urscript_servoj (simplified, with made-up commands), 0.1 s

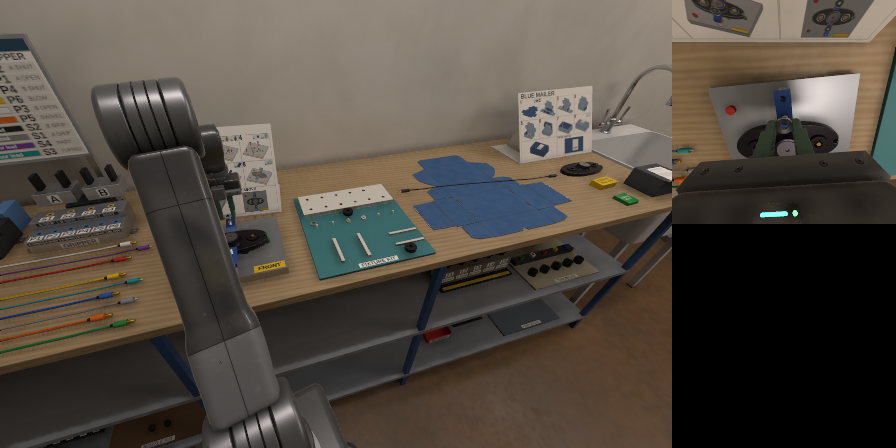R joints -1 45 63 0 71 11, 659 -58 105, 0 0 -100, -18 -98 0, 23. Torso joints 454. Camera -91 -38 627, 69 -35 -63, -45 -89 0
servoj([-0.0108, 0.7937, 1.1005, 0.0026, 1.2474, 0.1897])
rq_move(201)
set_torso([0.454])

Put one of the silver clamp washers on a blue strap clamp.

servoj([-0.0111, 0.7953, 1.1018, 0.0023, 1.2445, 0.1902])
rq_move(226)
